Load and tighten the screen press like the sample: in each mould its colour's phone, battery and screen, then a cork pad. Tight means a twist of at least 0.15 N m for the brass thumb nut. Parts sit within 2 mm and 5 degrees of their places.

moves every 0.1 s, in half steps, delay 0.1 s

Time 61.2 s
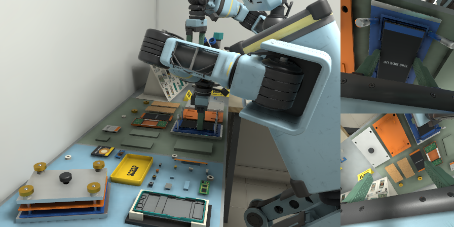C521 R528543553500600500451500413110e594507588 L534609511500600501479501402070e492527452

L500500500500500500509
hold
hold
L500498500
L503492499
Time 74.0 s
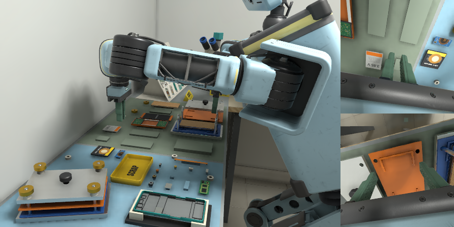C521 R554604546495600501479500402090e610534598 L458596488500600500479500402014e479528415

hold
R499522497
R499544497499500502500
R501540498
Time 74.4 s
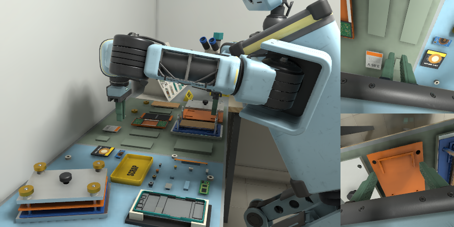C521 R554608546495600501479500402090e610535598 L458595488500600500479500402014e479528415

R500524500
hold
R500502500
R500502500500500500460
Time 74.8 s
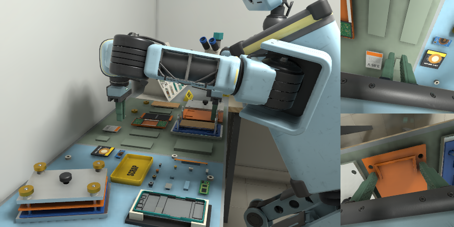C521 R554612546494600501479500402089e609538598 L458595488500600500479500402014e479528415

R500502500500500500460
R500502500501500498460
R500502500501500498460
R500502500502500501490
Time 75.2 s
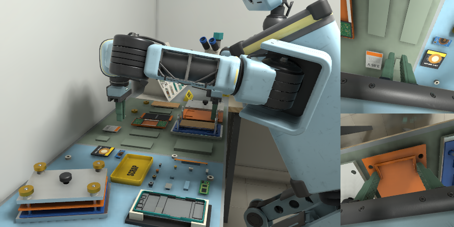C521 R554612546495600501479500402078e609538598 L458595488500600500479500402014e479528415

R500502500502500501490
R500502500500500500490
hold
hold
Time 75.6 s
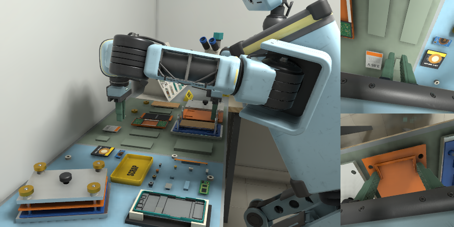C521 R554612546495600501479500402078e609538598 L458596488500600500479500402014e479528415

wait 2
R500494500 L500484500
R500484500 L500474500
R500466500 L500492500
R500450500 L500520500
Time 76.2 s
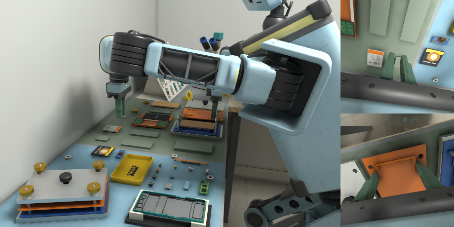C521 R554610546495600501479500402078e609538598 L458592488500600501479500402014e479526415

R500438500e507470498 L500522500
R499434497e506462500
R494436485
R488446471
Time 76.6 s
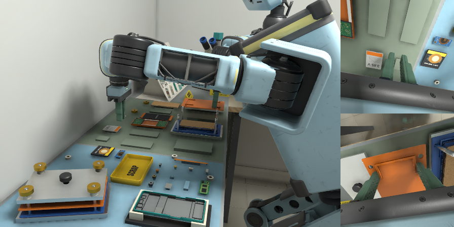C521 R554597545495600501479500402078e611531598 L458596488500600500479500402014e479528415

R481466456
R474484445
R471494440
R474498439e425488471
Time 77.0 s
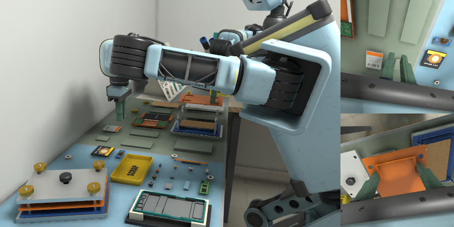C521 R549590535495600501479500402078e601527595 L458595488500600500479500402014e479528415

R474498439e430486471
R472498438e428490464
R472498438e432492463
R473500441
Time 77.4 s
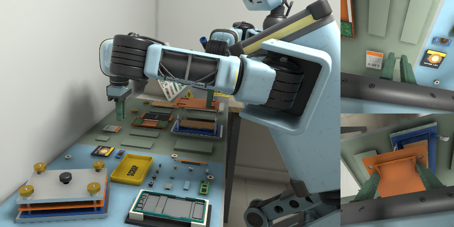C521 R543590521495600501479500402078e584524589 L458595488500600500479500402014e479528415

R477498448
R482498458500500500500
R489498475
R496498488
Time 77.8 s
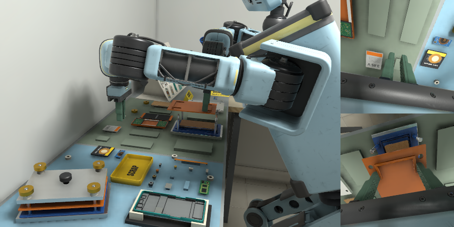C521 R538590511496600501479500402078e572524581 L458595488500600500479500402014e478528415

hold
hold
hold
R521502494
R540504492
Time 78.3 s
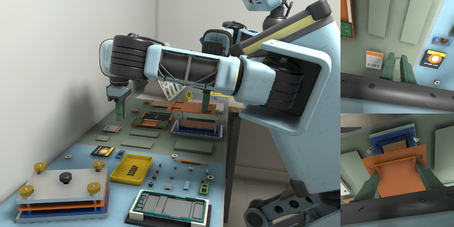C521 R538590510496600501479500402078e571524580 L458595488500600500479500402014e478528415

R533508494
R513514498
R503518499
R500516500
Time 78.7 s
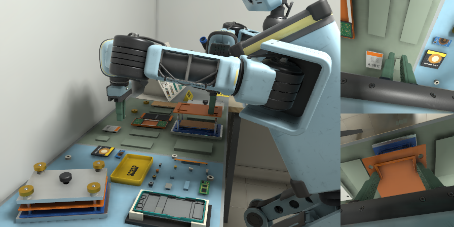C521 R544593509496600501479500402078e571525580 L458595488500600500479500402014e478528415

R500508500
hold
hold
R500520500e498506499 Le500500500
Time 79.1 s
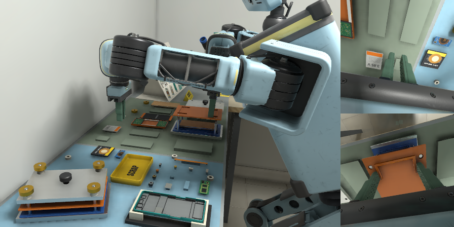C521 R545595509496600501479500402078e571527580 L458595488500600500479500402014e478528415

R499542502e494522498
R497550501e492528498
R498544499e494528498 L500500500
R500532500e496518499
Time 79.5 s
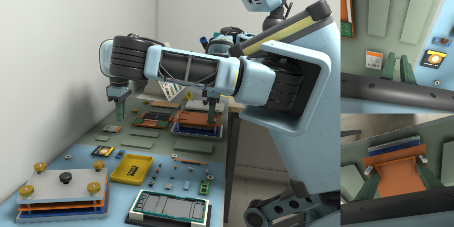C521 R545602509496600501479500402079e570531580 L458595488500600500479500402014e478528415

R500520500
hold
hold
hold
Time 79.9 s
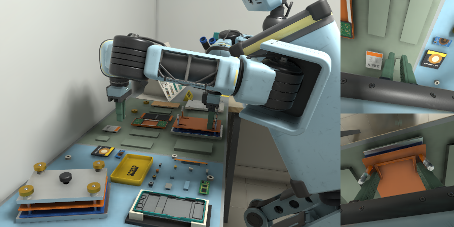C521 R545607509496600500479500402079e569533580 L458595488500600500479500402014e478528415

R500502500
R500498500
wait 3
R500500500500500500510
R500500500500500500508
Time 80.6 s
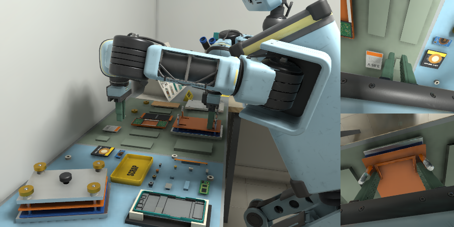C521 R545607509496600501479500402079e569533580 L458595488500600500479500402014e478528415

hold
hold
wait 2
R500466500 L500484500
R497434501 L500474500
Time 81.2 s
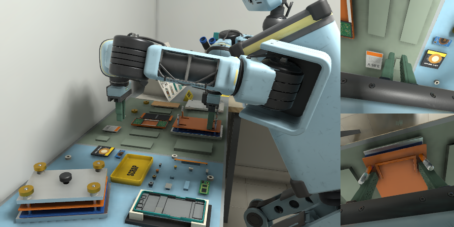C521 R545606509496600501479500402086e569533580 L458595488500600500479500402014e478528415

R489424503 L500492500
R475434505500498500495 L500522500
R448458512499498497500e500472494 L500522500
R422480519 L500508500
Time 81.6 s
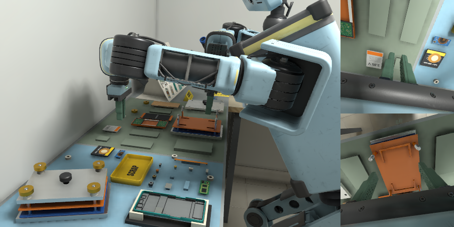C521 R540591510495600501480500402082e571525580 L458595488500600500479500402014e479528415

R409494521
R405500521501498498500
R402510523
R402518523
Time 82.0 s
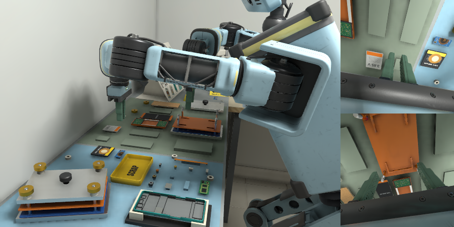C521 R520590515498600500481500402081e567525577 L458595488500600500479500402014e478529415

R404528523500500500500e464520467
R406536522499498497500e462524462
R412546519e459530457
R418554517
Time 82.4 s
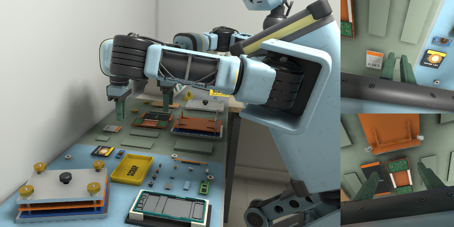C521 R499596520500600500482500402081e559530570 L458595488500600500479500402014e479528415

R434544516500500500500
R454534512 L500500500
R472522508
R487512502
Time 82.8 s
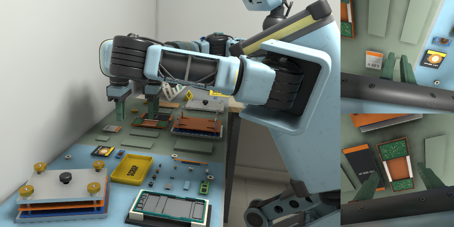C521 R486605523501600500482500402081e552537561 L458596488500600500479500402014e478528415

hold
hold
hold
R499518502
R500534500500498500500
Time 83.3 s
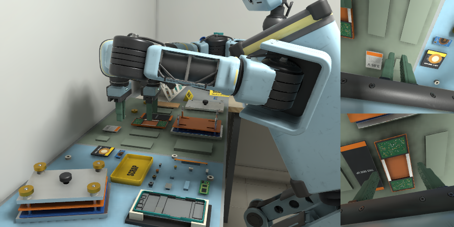C521 R485606523500600500482500402081e551538560 L458596488500600500479500402014e478528415

R501536498
R500526500
R500518500
R500512500
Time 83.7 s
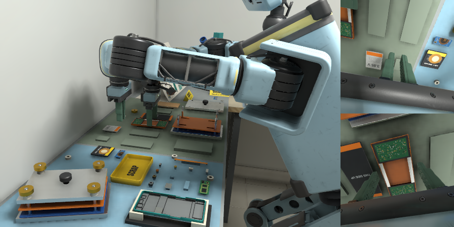C521 R485613523500600500483500401081e551541559 L458596488500600500479500402014e478528415

R500506500
hold
R500500500500500500480
hold
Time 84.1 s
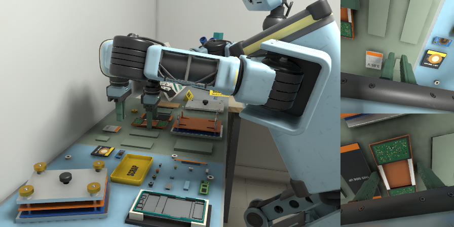C521 R485614523500600500483500401081e551542559 L458596488500600500479500402014e478528415

hold
hold
hold
hold
R500464500 L500484500
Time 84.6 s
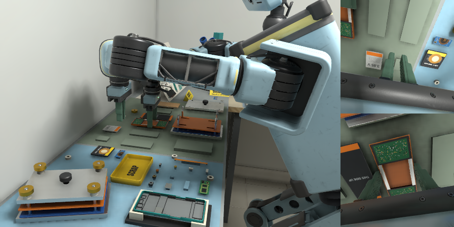C521 R485614523500600500483500401067e551542559 L458596488500600500479500402014e478528415

R500428500 L500472500
R502408501 L500492500
R507410498500500500500 L502522501
R519424494 L500522500
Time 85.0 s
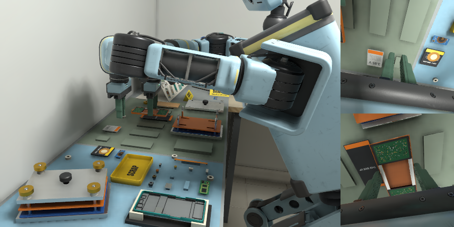C521 R486599523500600500483500402067e552536561 L458594488500600500479500402014e479527415

R539446490 L500508500
R566472486500502500500e527474534
R585490479e535476541
R594500478501502498500
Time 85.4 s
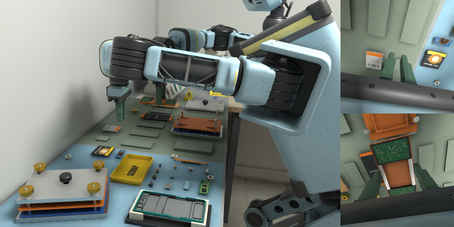C521 R497589520499600500482500402067e556528566 L458596488500600500479500402014e478529415

R598500477
R600502478
R598502477
R594504476499502497500
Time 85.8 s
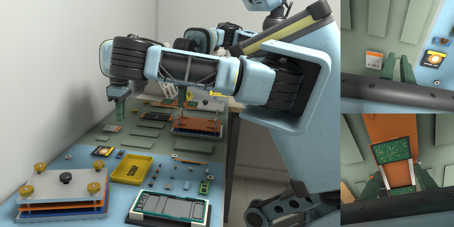C521 R521589514500600500481500402067e566525576 L458596488500600500479500402014e478529415

R589508479e520494515
R571524483500502500500
R546542488
R523550495
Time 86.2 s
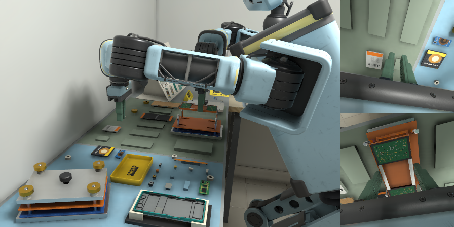C521 R535593511500600500480500402067e569525579 L458595488500600500479500402014e478528415

R506546500
R500530500
R501514498
R500504500
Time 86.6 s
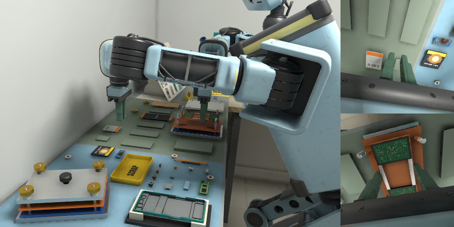C521 R537601510500600500480500402067e569530579 L458596488500600500479500402014e478528415

hold
hold
R489510501
R480518502
R484520503
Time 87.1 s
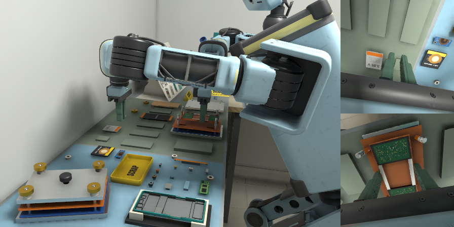C521 R536602510500600500480500402067e568531579 L458595488500600500479500402014e478528415

R495518503499500502500
R500514500
R500510500
hold
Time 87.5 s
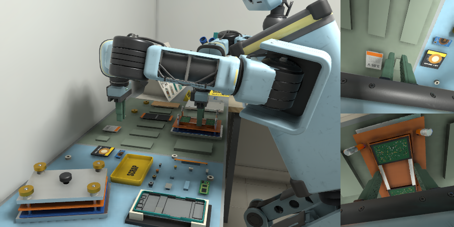C521 R534606511499600500480500402067e568534579 L458596488500600500479500402014e478528415

R500502500
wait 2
R500502500500500500510
R500502500500500500509
hold
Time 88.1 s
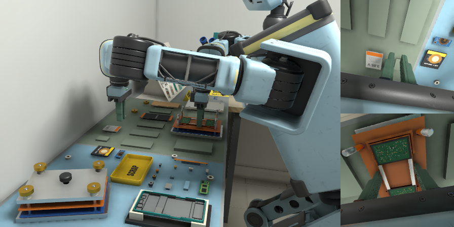C521 R534607511500600499480499402072e568534579 L458596488500600500479500402014e478528415

hold
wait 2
R496472505 L483512526500500500540
R489448513e512464508 L466526552500500500540
R472448533e519464513 L457534566498500499540
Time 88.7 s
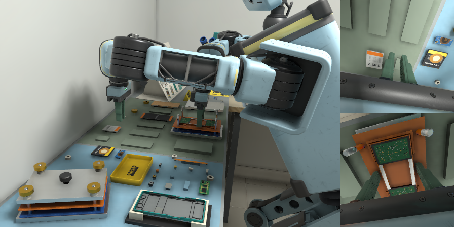C521 R534605511500600500480500402076e568533579 L456596490500600501480500402017e479529418

R457458553e523478514 L457534568500500500532
R447460565e522482516 L464528558
R443464572e519486513 L474522540
R442470574 L484510524
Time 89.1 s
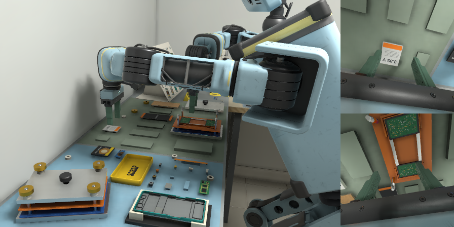C521 R526595522500600500480499402076e572527582 L448604503501600500480500402063e483537437

R440480575 L494504511
R437496576 L499502504
R437510576
R440520575
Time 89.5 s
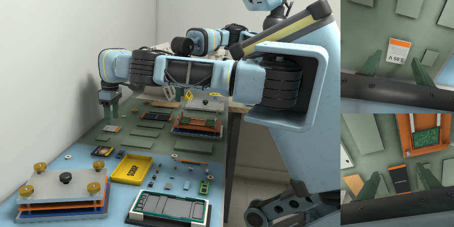C521 R512590538500600500480500402076e574527583 L446605507500600500480500402063e486539442

R440520573e481510487
R447518565
R458514551
R478512529
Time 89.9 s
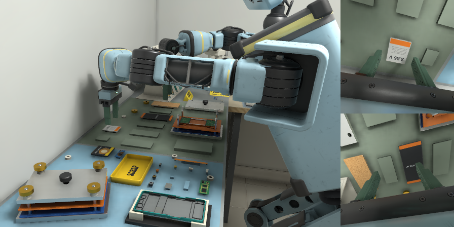C521 R499594554500600500480500402076e571530581 L445605507500600500480500402063e486539442

L500500500
hold
hold
L499522497
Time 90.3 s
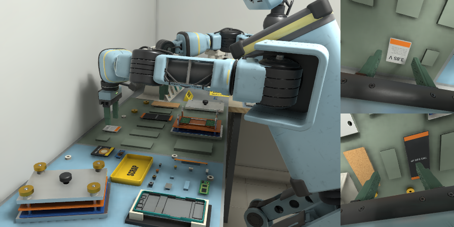C521 R497596558500600500480500402076e570531580 L446605507500600500480500402063e486539442

L497544497
L499540497
L500522500
hold
